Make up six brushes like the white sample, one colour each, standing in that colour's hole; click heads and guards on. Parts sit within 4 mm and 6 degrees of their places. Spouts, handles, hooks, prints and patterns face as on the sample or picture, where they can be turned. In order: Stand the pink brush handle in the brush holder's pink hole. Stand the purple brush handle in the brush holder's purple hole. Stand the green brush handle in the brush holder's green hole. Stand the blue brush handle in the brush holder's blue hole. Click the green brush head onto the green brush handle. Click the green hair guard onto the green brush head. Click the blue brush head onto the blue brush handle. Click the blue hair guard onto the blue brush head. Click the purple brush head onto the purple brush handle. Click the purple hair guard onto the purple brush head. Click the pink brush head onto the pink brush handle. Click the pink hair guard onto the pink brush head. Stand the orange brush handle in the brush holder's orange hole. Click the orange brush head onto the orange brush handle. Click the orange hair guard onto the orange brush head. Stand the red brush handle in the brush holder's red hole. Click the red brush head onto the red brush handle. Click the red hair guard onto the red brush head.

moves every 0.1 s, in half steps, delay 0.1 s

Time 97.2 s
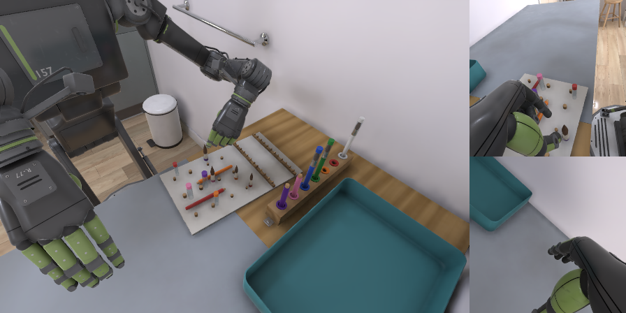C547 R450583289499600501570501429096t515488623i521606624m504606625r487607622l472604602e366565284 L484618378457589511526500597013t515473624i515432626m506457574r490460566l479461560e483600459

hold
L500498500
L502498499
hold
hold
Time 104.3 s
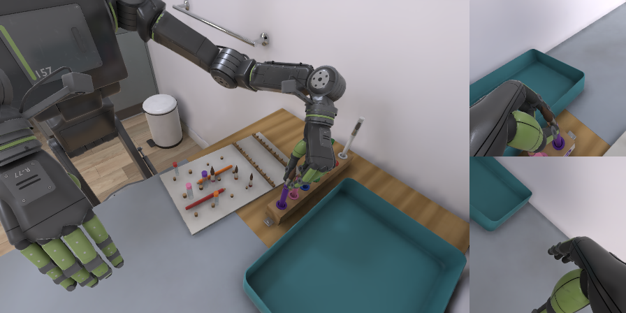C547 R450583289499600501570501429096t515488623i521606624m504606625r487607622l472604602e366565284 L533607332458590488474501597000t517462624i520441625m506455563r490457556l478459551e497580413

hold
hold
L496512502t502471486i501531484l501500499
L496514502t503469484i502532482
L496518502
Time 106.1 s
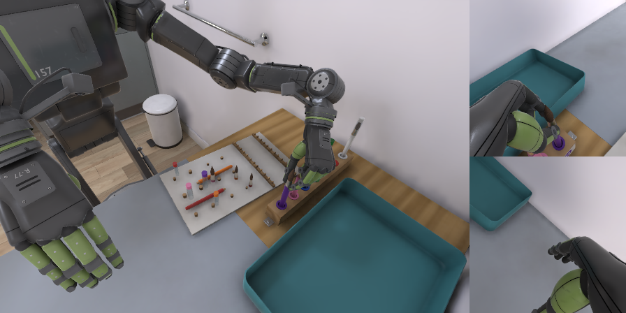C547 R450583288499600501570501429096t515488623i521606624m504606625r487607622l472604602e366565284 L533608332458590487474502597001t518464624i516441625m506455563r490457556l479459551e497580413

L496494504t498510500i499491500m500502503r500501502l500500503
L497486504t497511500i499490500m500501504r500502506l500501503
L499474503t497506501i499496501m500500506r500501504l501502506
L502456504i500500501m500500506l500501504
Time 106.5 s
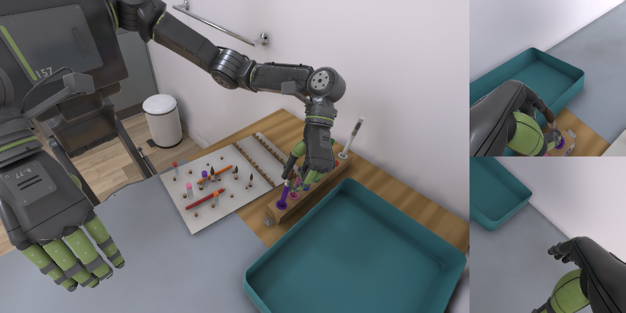C547 R450583289499600501570501429096t515488623i521606624m504606625r487607622l472604602e366565284 L533607332458590488474501597011t517471624i515434625m506456565r490458557l478459552e497580414

L503438505m500500503r500500502l500500503
L494424510500496500500t500499500i500502500m500500502l500500502
L478426518500494500500m500500502r500500502
L452460530500492500500r500500502l500500502
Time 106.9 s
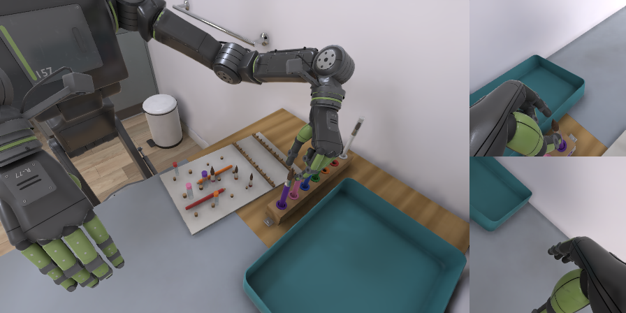C547 R450583289499600501570501429096t515488623i521606624m504606625r487607622l472604602e366565284 L533595333458590488473501596016t515475625i515432626m506456570r490459562l478460557e499576414

L427500538500490500500m500500502r500500502l500500501
L418530541502490499500m500500502r500500502
L418544538502492499500l501501501
L421550535501494502500m500500502r500501501
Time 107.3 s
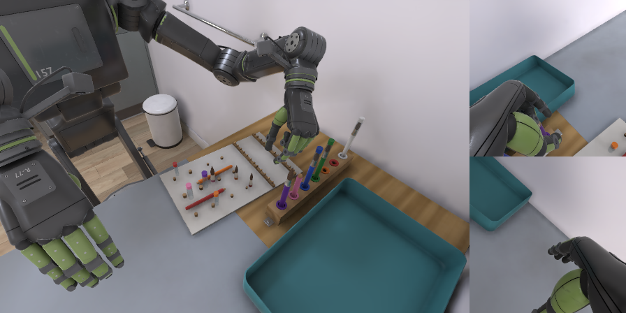C547 R450583289499600501570501429096t515488623i521606624m504606625r487607622l472604602e366565284 L520592341461591485466501594015t515474625i515432626m506456573r490459565l478460559e497586427

L424552531501496502500
L427554532500496500500r500501501
L425554533500494500500
L427552532503494501500
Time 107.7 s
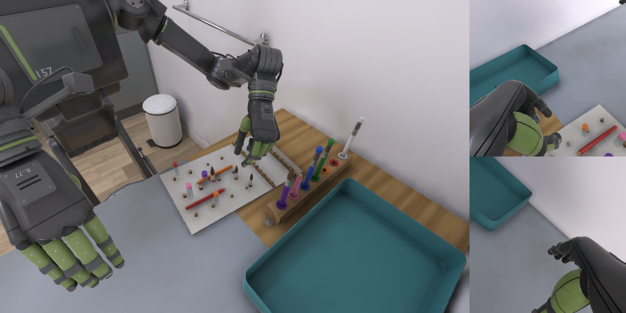C547 R450583289499600501570501429096t515488623i521606624m504606625r487607622l472604602e366565284 L503604348461591483462501592015t515474625i515432626m507456574r490460566l479461560e489598440

L432550529503496501500
L444544523500496500500
L458540519
L478528511
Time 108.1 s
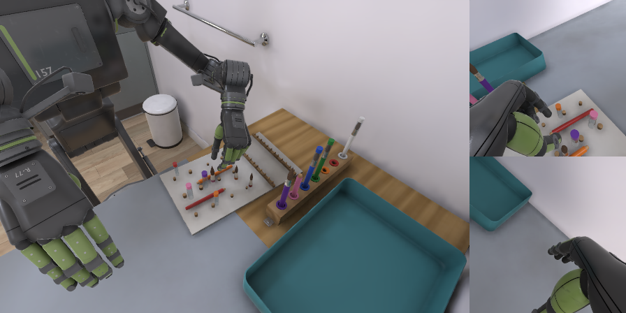C547 R450583289499600501570501429096t515488623i521606624m504606625r487607622l472604602e366565284 L489616354462591482458500591015t515474625i515432626m507456574r490460566l479461560e481604452

L493520504
L498510501
hold
hold
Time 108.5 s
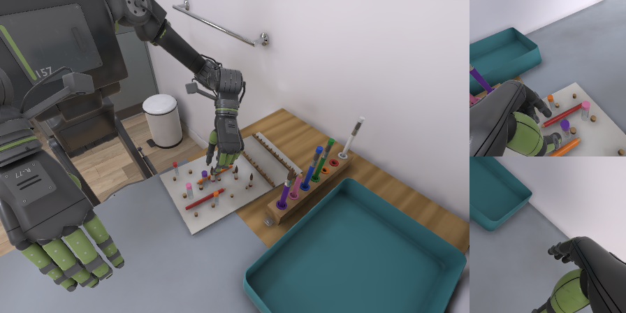C547 R450583289499600501570501429096t515488623i521606624m504606625r487607622l472604602e366565284 L486621355462591482457500591015t515474625i515432626m507456574r490460566l479461560e478606455

L490502498
L484508495
L479518493
L476526492
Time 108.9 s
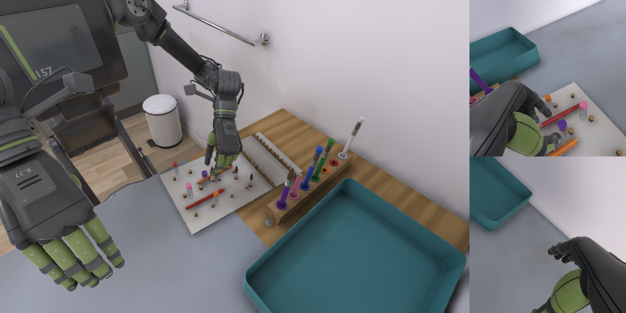C547 R450583289499600501570501429096t515488623i521606624m504606625r487607622l472604602e366565284 L485622355462591482457500591015t515474625i515432626m507456574r490460566l479461560e477607454

L481530494
L492526497502500499500t500495500i500505500
L496518500
L498510501t500495500i500506500
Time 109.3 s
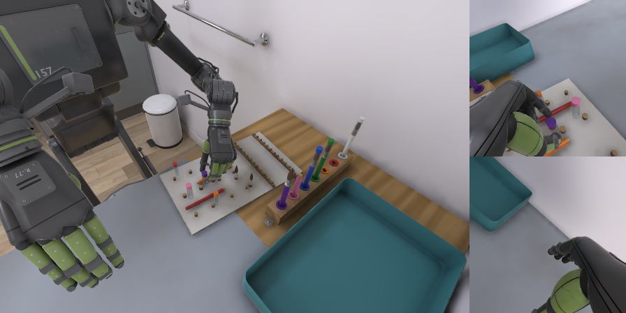C547 R450583289499600501570501429096t515488623i521606624m504606625r487607622l472604602e366565284 L481628353462591483458499591013t515473625i515433626m507456574r490460566l479461560e474609454

Lt500495500i501506500
Lt500495500i501506500
Lt500497500
Lt500496498i500505498m500500499r500500499l500500499
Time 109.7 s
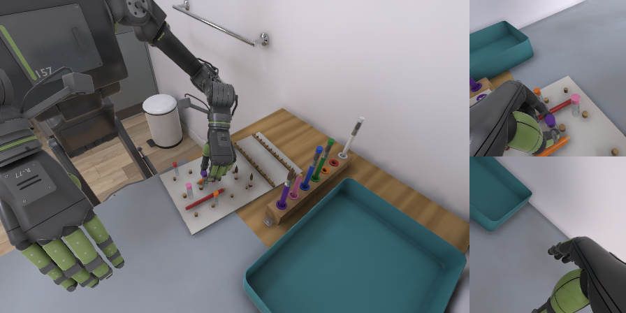C547 R450583289499600501570501429096t515488623i521606624m504606625r487607622l472604602e366565284 L481629353462591483458499591005t515468625i516439626m507456575r490460566l479461560e474610454

L498496501t501491497i501509497m500500497r500500498l500500498
L498488501t501488496i502511496r500500497l501500497
L500474500m500500497r500500497
L504456500t501488496i502511496m500500497r500500497l501500497
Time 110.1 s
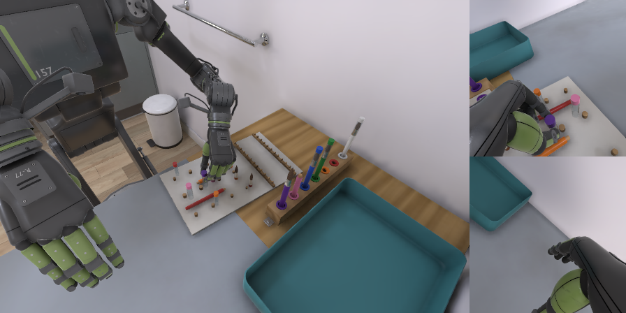C547 R450583289499600501570501429096t515488623i521606624m504606625r487607622l472604602e366565284 L481628353462591483458499591003t515467624i516441626m507456572r490460564l479461558e474609454

L513438496m500500497r500500497
L535426489m500500497r500500497l500500498
L556422481m500500497r500500497l500500498
L567424478
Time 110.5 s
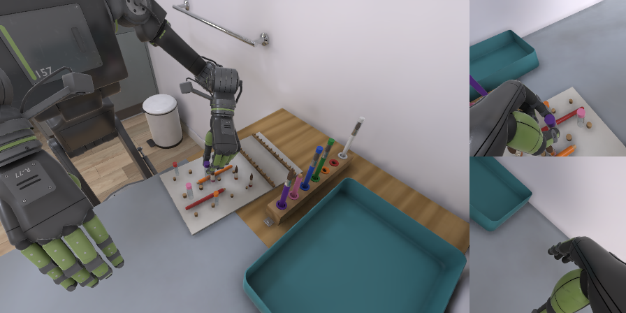C547 R450583289499600501570501429096t515488623i521606624m504606625r487607622l472604602e366565284 L485616352462591483458499591003t515466624i516441625m507456569r491460561l479461555e480606450

L571426476t501489497m500500497r499499498l500499498
L574428474
L576430474m500500497r500499498
L574434474r500499499l500499499
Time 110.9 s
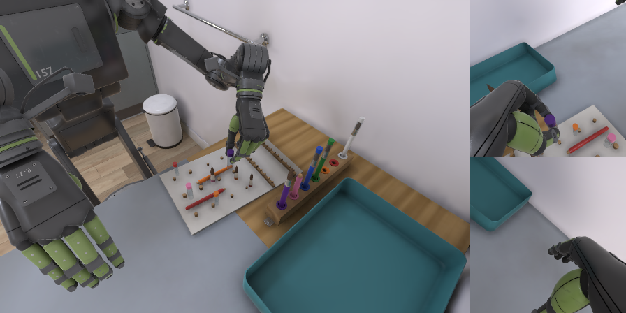C547 R450583289499600501570501429096t515488623i521606624m504606625r487607622l472604602e366565284 L502600346462591483458499591003t515467624i516441625m507456565r490460558l479460553e491596438

L575432476
L577434475m500499499r500499499l500499499
L578436473
L578440473
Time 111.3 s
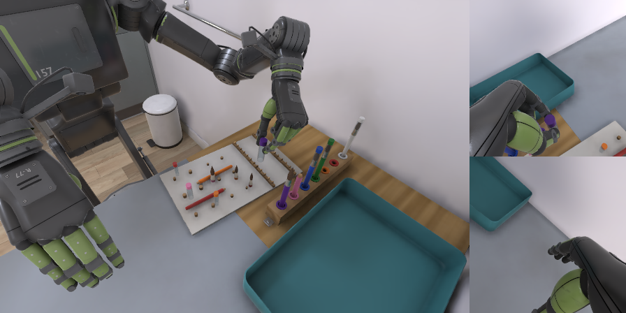C547 R450583289499600501570501429096t515488623i521606624m504606625r487607622l472604602e366565284 L517588341462591484458499591003t515467624i516441625m507456564r490459557l478459552e498584426

L574450474r499498499l500499499
L556480481
L535510489499498498500
L516524496
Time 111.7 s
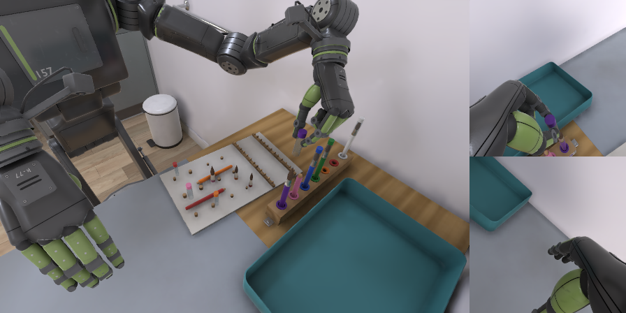C547 R450583289499600501570501429096t515488623i521606624m504606625r487607622l472604602e366565284 L533576335462591484458499591004t515467624i516441625m507455563r490457556l478458551e501569415

L502520499
hold
hold
L498498501
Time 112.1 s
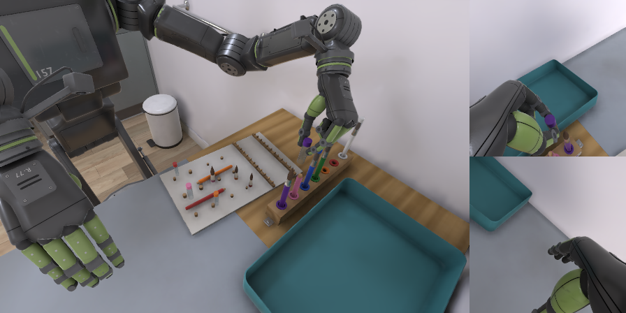C547 R450583289499600501570501429096t515488623i521606624m504606625r487607622l472604602e366565284 L537581334462591483458499591004t515467624i516441625m507455563r490457556l478458550e501571415

hold
L496498502t502486495i502514495l500500501
L488502499t503478492i504521491r500500501
L481504494t503475490i504524489
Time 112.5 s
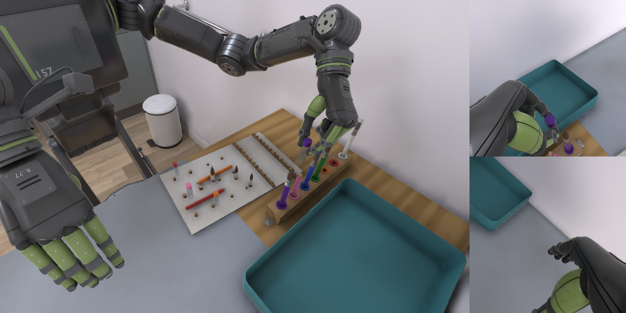C547 R450583289499600501570501429096t515488623i521606624m504606625r487607622l472604602e366565284 L537581334462591483458499591003t516466624i516441625m507455563r490457556l478458551e501571415

L479506493i501525489
L479506493t506477491i496524488r500500499
L487508495t509484495i499518493l501500499
L495508498t510490497i500511496m500500499
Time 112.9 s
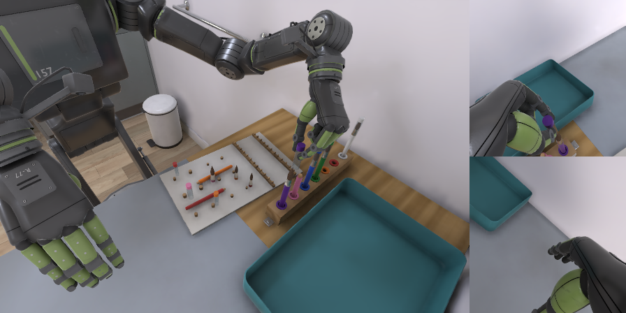C547 R450583289499600501570501429096t515488623i521606624m504606625r487607622l472604602e366565284 L533583332462591483458499591001t511465623i518442625m507455563r490457556l478458551e500574415

L498516501i500511496
L498524501t503489497
L499528503t498489497
L499528503
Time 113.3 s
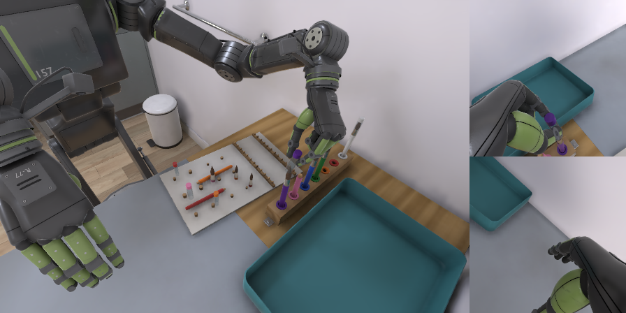C547 R450583289499600501570501429096t515488623i521606624m504606625r487607622l472604602e366565284 L533588332462591483458499591003t520466624i516441625m507455562r490457556l478458551e499576416

L498530501t498487496i502512496
L498530501i502513496
L498526501t499486495
L498522501i502514495
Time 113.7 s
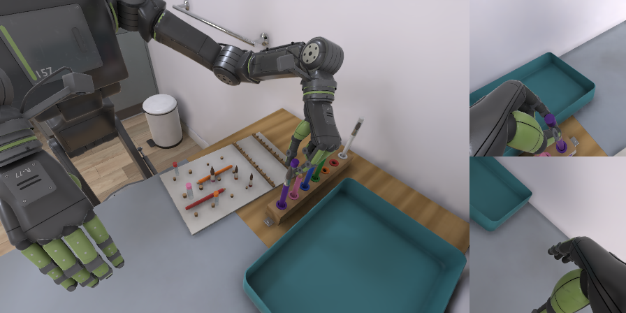C547 R450583289499600501570501429096t515488623i521606624m504606625r487607622l472604602e366565284 L533595332462591483458499591003t518466624i516441626m507455562r490457556l478458550e498579417

L496516502t499485495
L496512502i503515494
L496510502t500484495i503516494
L498514501500500500500t500482494i503518493m500500501
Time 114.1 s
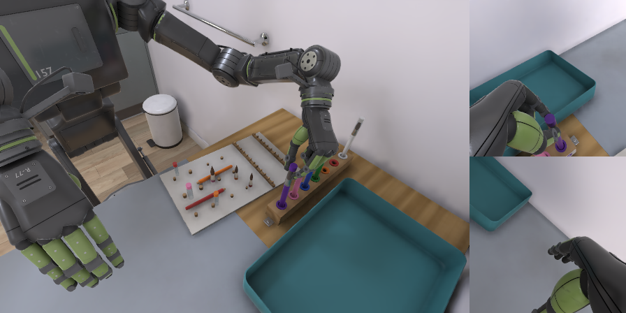C547 R450583289499600501570501429096t515488623i521606624m504606625r487607622l472604602e366565284 L533598332463591483458500591003t517466624i516441625m507455562r490457556l478458550e497581417

L498518501t500479493i503520492
L498522501t500477491i504522490
Lt500475490i504524489
L497520504
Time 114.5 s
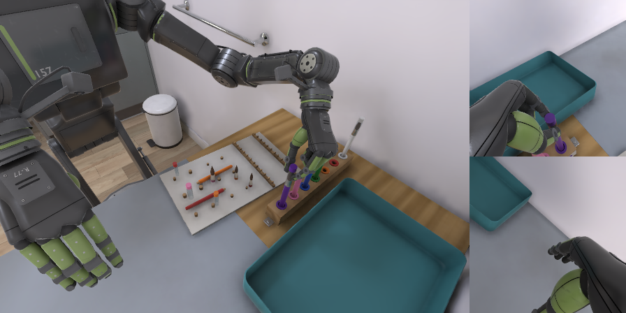C547 R449583289499600501570501429096t515488623i521606624m504606625r487607622l472604602e366565284 L533599332463591482458501591002t518466624i516442625m507455563r490457556l478458550e497582417

hold
hold
L497514504t498481493i500520492
L497508504t499494498i499506498
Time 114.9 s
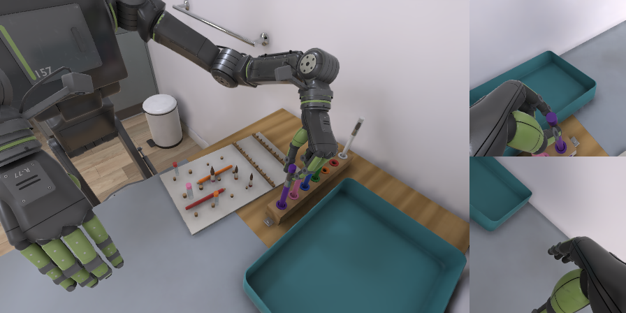C547 R450583289499600501570501429096t515488623i521606624m504606625r487607622l472604602e366565284 L533599332463591482457501591002t519466624i519442625m507455563r490457556l478458550e497582417

L497504504t500501500i501499500
L497502504t501503500i503497500
L497498504t500504500i501495500
L497494504t497507500i499492500m500501505r500502504l500502504
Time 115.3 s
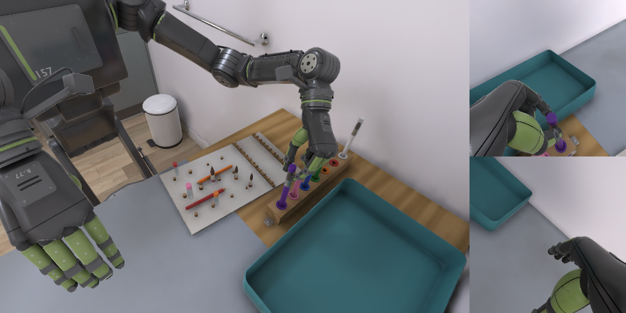C547 R450583289499600501570501429096t515488623i521606624m504606625r487607622l472604602e366565284 L533599332462591483458500591006t520469624i519439625m507455563r490457556l478458550e497581417

L497484504t496505500i497493500m500501506r500501504l500501503
L499472503i497496500m499500506r500502507l501502505
L503454505497496499500m499500506l500501502
L504444509495490498500t499500500i499500500m500501505r500500504l500500502
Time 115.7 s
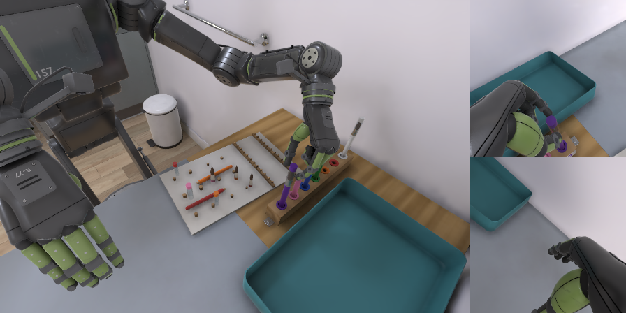C547 R450583289499600501570501429096t515488623i521606624m504606625r487607622l472604602e366565284 L533595332462591482457500590015t516474624i516432625m506456569r490459561l478460555e498580417

L495456516489482496500r500500502l500500502
L483474520486472494500m500500502r500500502
L475492521484468495500r500500502
L471500523482468495500r500500502l500500502
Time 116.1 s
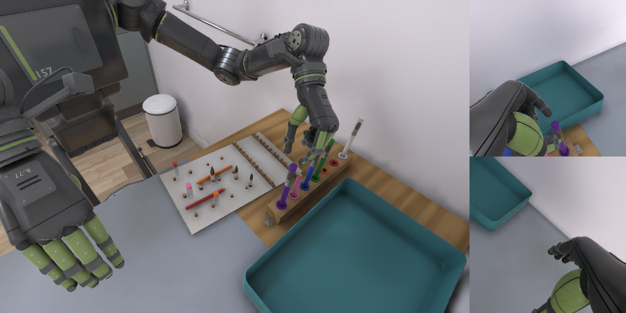C547 R450583289499600501570501429096t515488623i521606624m504606625r487607622l472604602e366565284 L532587335470590469443509582015t515474624i516432625m506457574r490460565l478460557e498583424

L469506522483468497500
L466508521484468499500l501500501
L464512522485466501500l501500501
L462514523485466501500l501501501
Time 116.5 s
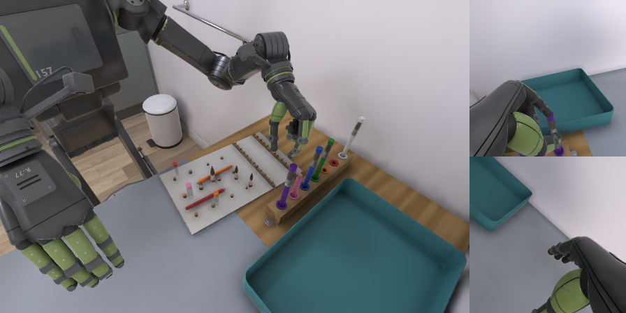C547 R450583289499600501570501429096t515488623i521606624m504606625r487607622l472604602e366565284 L526589339482585451425520563015t515474624i516432625m506456574r490459566l478460559e492594435

L460516522484468504500
L458520523485468505500e443554515
L456524524487466504500
L456526524487466506500
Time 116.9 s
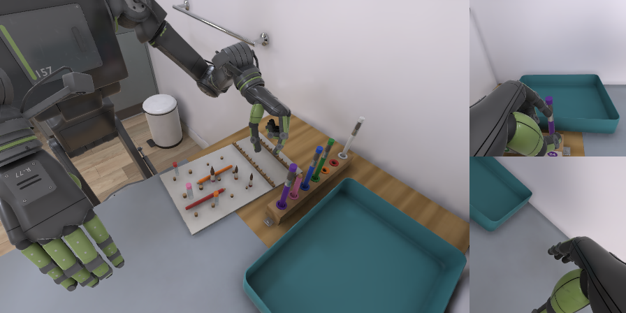C547 R450583289499600501570501429096t515488623i521606624m504606625r487607622l472604602e366565284 L518593344494578438411524539015t515474624i516432625m506456574r490460566l479461560e481606442

L453526523487466506500
L452528524490466507500
L453528523491466509500
L453528523491466509500
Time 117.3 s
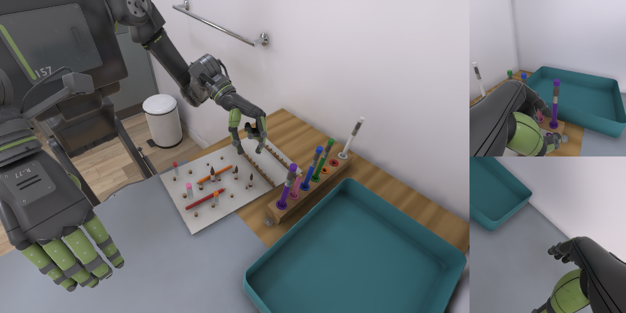C547 R450583289499600501570501429096t515488623i521606624m504606625r487607622l472604602e366565284 L509598349507573432403521512015t515474624i516432625m506456574r490460566l479461560e465617443

L453526523492466511500
L453528523494466510500e427524487
L453526523496466511500e452514497
L456526524496466511500e474506502
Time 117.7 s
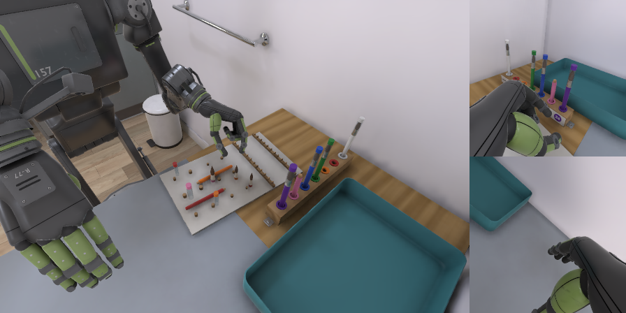C547 R450583288499600501570501429096t515488623i521606624m504606625r487607622l472604602e366565284 L499605354520570431402513485015t515474624i516432625m506456574r490460566l479461560e448624440

L458526523497466513500e487502500
L457528521500466513500e492502493
L459526520502466513500e478506482
L459526520502468513500e459508476
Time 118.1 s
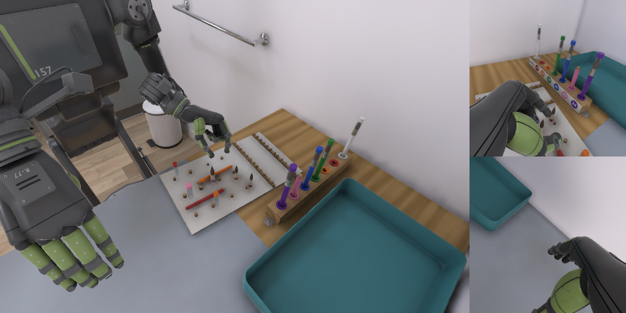C547 R450583289499600501570501429096t515488623i521606624m504606625r487607622l472604602e366565284 L490611359532571437409504459015t515474624i516432625m506456574r490460566l479461560e443625440

L459528520503474510500e454508485
L464528518504480507500
L478526511502490504500
L496520504501496502500
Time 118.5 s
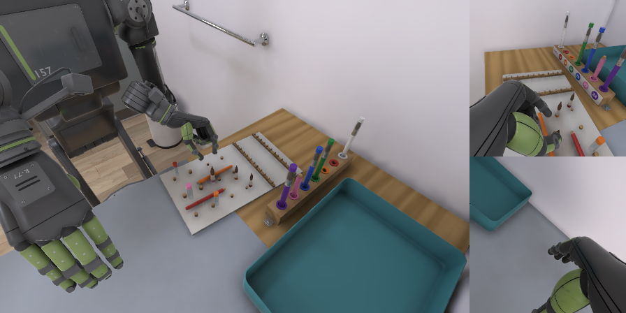C547 R449583288499600501570501429096t515488623i521606624m504606625r487607622l472604602e366565284 L482617363538574444418499443015t515474624i516432625m506456574r490460566l479461560e434626437

L501512502
hold
hold
hold
L504504498
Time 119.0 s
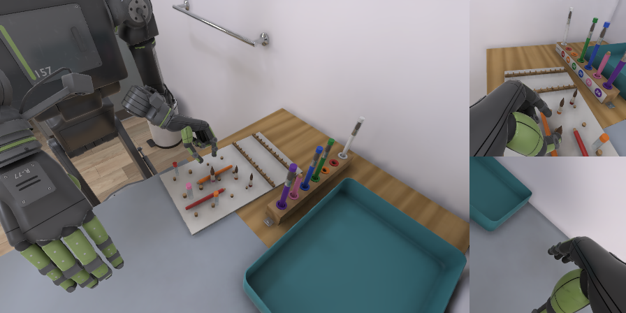C547 R450583288499600501570501429096t515488623i521606624m504606625r487607622l472604602e366565284 L482619364538574445418499442015t515474624i516432625m506456574r490460566l479461560e432626438

L507516492
L511530486
L512540483
L510544488e504498512
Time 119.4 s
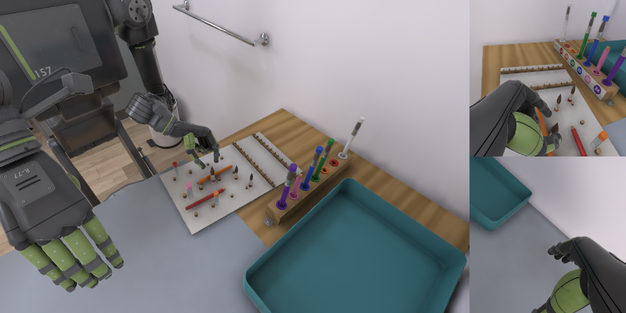C547 R450583288499600501570501429096t515488623i521606624m504606625r487607622l472604602e366565284 L484625361538574445418499443015t515474624i516432625m506456574r490460566l479461560e432626438

L506544495e504498518
L502540499498500501500e502500517
L498530501t500497500i500504500e510500515
L498518501t500496499i500504499r500500499l500500499e512498512
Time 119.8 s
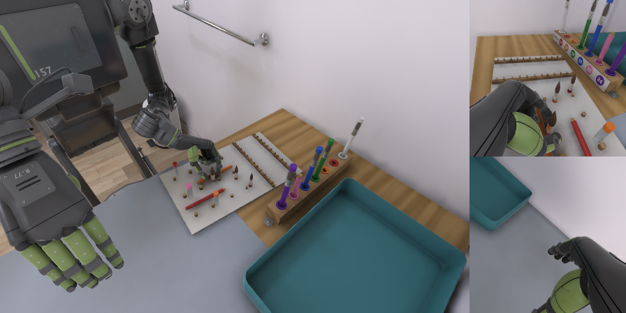C547 R450583288499600501570501429096t515488623i521606624m504606625r487607622l472604602e366565284 L485634359538574444418498442015t515474624i516432625m506456574r490460566l479461560e433626441

L501510502t500497500i500503500l500499500e505498506
Lt500497499i500502499e502500504
L499500503t499500501i499500501l500500501
Lt500498500i500502500l500501500
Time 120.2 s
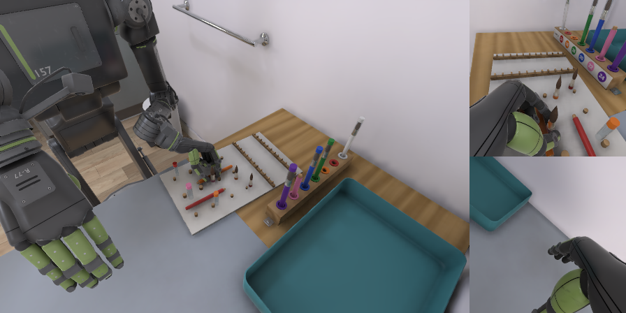C547 R450583288499600501570501429096t515488623i521606624m504606625r487607622l472604602e366565284 L485636359538574444418498442009t515470624i515435625m506456574r490460566l479461560e434626443

Lt500502500i500498500
Lt500495500i500505500
Lt500496500i500504500
L499498503501500497500
Lt500496500i501505500
L499500503i500504500
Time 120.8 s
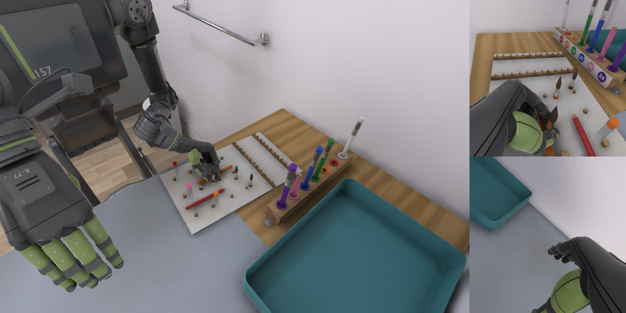C547 R450583288499600501570501429096t515488623i521606624m504606625r487607622l472604602e366565284 L485636359538574444418499442004t515467624i516439625m506456574r490460566l478461560e434626443

Lt500496500i500503500
Lt500497499i500503499
Lt500493497i501507497m500500498r500500498l501499498
Lt501489496i502511496m500500497r500500497
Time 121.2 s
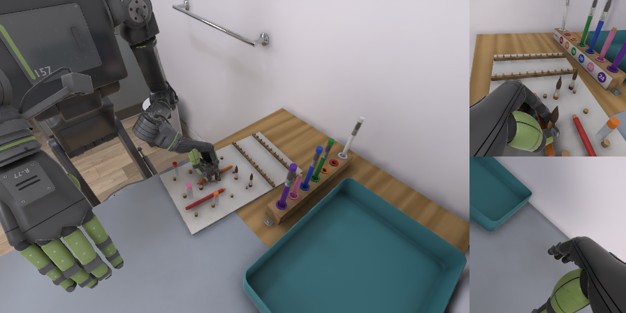C547 R450583288499600501570501429096t515488623i521606624m504606625r487607622l472604602e366565284 L485636359539574445418500442001t515465625i516441626m506456574r490460566l478461560e434626443

L498490501m500500497r500500497l501499497
L500476500m500500497r500500497
L506456499m500500497r500500497l500500498
L518442496m500500497r500500497l500500498
